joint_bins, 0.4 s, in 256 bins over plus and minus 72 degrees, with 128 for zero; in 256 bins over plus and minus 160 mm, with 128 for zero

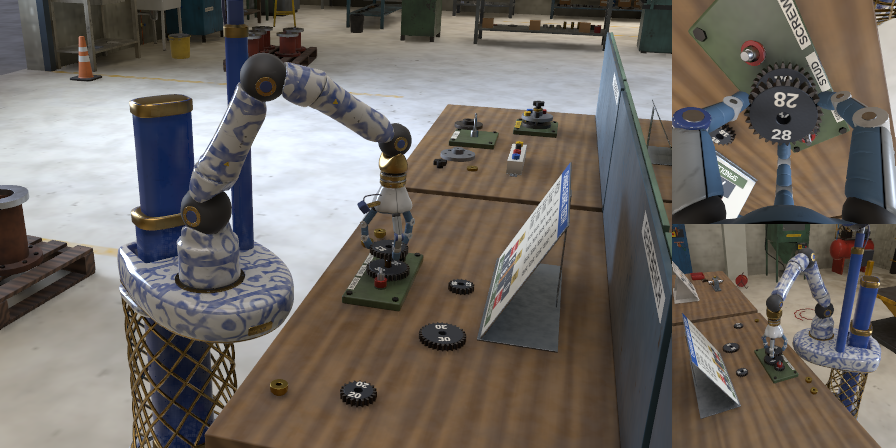R joints -27 21 40 109 -17 57 -82, 268 362 951, 1 -1 -100, -92 40 -1, 79, tips 0 -50 147, 43 24 147, -38 22 146. Torso joints 488. Base. Camera 1531 -663 1648, -77 53 -37, 56 83 1

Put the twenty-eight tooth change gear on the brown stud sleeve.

127 131 127 131 125 123 130 116 128 128 128 128 128 128 128 128 128 128 128 128 128
